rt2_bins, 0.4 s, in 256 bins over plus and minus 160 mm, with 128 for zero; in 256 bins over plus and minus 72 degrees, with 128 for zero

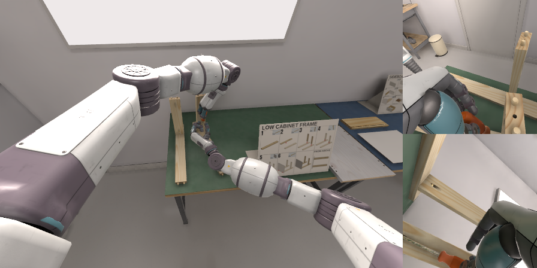R 741 19 981, 98 -15 14, 13 98 18, 9, tips 21 37 153, 24 78 155, 8 54 93. L 794 5 1029, 30 12 -95, 81 -55 19, 14, tips 24 -42 152, 34 -76 155, 8 -76 154. Base. Head 2 46. Camera 122 3 1539, 70 3 -72, 4 -100 0

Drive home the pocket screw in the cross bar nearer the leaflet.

0 128 128 128 128 128 128 236 128 128 128 128 128 128 128 128 128 128 128 128 142 140 74 255 127 129 128 128 128 127 128 128 128 128 128 128 128 128
